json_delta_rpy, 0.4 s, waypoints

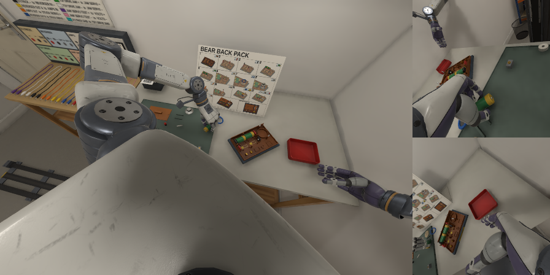R 489 -140 146, -35 84 -41, 80 4 -61, 96, tips 15 -12 123, 21 106 124, 4 106 125, -13 107 122, -28 104 102. L 378 339 30, 1 0 -100, -3 100 0, 21, tips 15 -22 124, 15 -72 125, 7 -43 74, -10 -41 66, -22 -40 59. Base. Head 47 60. Camera 95 49 633, 33 36 -87, 74 -68 0

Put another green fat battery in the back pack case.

{"right": {"position": {"x": -0.1, "y": -0.1, "z": 0.0}, "thumb": {"thumb_x": -0.1, "thumb_y": 0.1, "thumb_z": 0.0}, "index": {"index_x": 0.0, "index_y": -0.1, "index_z": 0.0}, "ring": {"ring_x": 0.0, "ring_y": -0.1, "ring_z": 0.0}, "little": {"little_x": 0.0, "little_y": -0.1, "little_z": 0.0}}, "left": {"position": {"x": 0.2, "y": 0.0, "z": -1.6}, "grip": 0.15, "thumb": {"thumb_x": 0.0, "thumb_y": -5.0, "thumb_z": 0.0}, "index": {"index_x": 0.0, "index_y": 4.0, "index_z": 0.0}, "middle": {"middle_x": 0.0, "middle_y": 0.0, "middle_z": 0.1}, "ring": {"ring_x": 0.0, "ring_y": 0.0, "ring_z": 0.1}, "little": {"little_x": 0.2, "little_y": 0.1, "little_z": -0.3}}, "base": {"forward": -0.2, "left": 0.1, "turn_left": 0.0}}
